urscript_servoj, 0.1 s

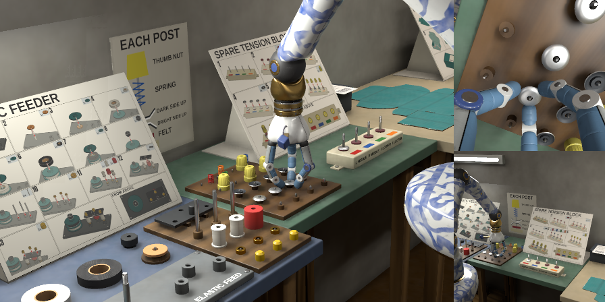R joints -13 40 -24 109 26 37 -12, 499 -47 27, -1 0 -100, 97 -26 -1, 24, tips 0 -20 147, 17 10 148, -17 10 148. Torso joints 520. Base. Camera -34 1266 582, 44 -84 -32, -89 -45 -4
servoj([-0.2258, 0.6961, -0.4207, 1.8979, 0.4469, 0.6501, -0.2135])
rq_move(212)
set_thumb([0.000, -0.020, 0.147])
set_index([0.017, 0.010, 0.148])
set_middle([-0.017, 0.010, 0.148])
set_torso([0.520])
set_base([0.000, 0.000, 0.0000])

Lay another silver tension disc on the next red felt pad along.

servoj([-0.2264, 0.6946, -0.4215, 1.8979, 0.4460, 0.6517, -0.2128])
rq_move(241)
set_thumb([0.000, -0.016, 0.145])
set_index([0.012, 0.007, 0.144])
set_middle([-0.011, 0.006, 0.144])
